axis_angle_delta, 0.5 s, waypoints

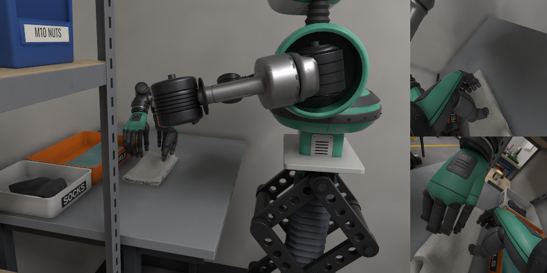R 545 -98 67, -14 -1 -99, -5 100 0, 54, tips 15 13 124, 21 81 125, 4 82 125, -12 81 122, -27 84 110. L 452 -91 68, 13 2 -99, -4 100 1, 54, tips 15 -13 124, 21 -81 125, 4 -81 125, -12 -82 121, -28 -84 109. Base. Camera 106 942 470, 20 -94 -29, -97 -22 5

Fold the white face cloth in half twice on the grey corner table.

right position: 0.3 0.2 -4.6; rotation: 0.06 -0.33 0.94 0.6; gripper: 5.4; thumb: 0.0 0.0 0.0; index: 0.0 0.0 0.0; middle: 0.0 0.0 0.0; ring: 0.0 0.0 0.0; little: 0.0 0.0 0.0
left position: 0.3 -0.2 -4.8; rotation: -0.37 -0.36 0.86 0.8; gripper: 5.4; thumb: 0.0 0.0 0.0; index: 0.0 0.0 0.0; middle: 0.0 0.0 0.0; ring: 0.0 0.0 0.0; little: 0.0 0.0 0.0
base: 0.0 0.0 0.0
